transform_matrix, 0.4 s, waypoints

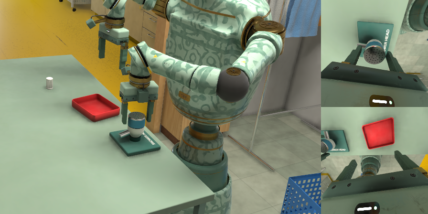R 383 -153 204, 1 0 -100, 0 -100 0, 110. L 439 69 90, -1 1 -100, -93 36 1, 71. Camera 1251 981 722, -64 -64 -43, -74 67 11
right matrix: 1.000 0.000 0.008 0.383 0.000 -1.000 0.004 -0.153 0.008 -0.004 -1.000 0.204; gripper: 0.110
left matrix: -0.358 -0.934 -0.006 0.439 -0.934 0.358 0.009 0.069 -0.006 0.008 -1.000 0.090; gripper: 0.071

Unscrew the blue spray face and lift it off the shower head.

right matrix: 1.000 0.000 0.008 0.382 0.000 -1.000 0.004 -0.153 0.008 -0.004 -1.000 0.204
left matrix: -0.946 -0.325 -0.009 0.438 -0.325 0.946 0.012 0.069 0.005 0.014 -1.000 0.090
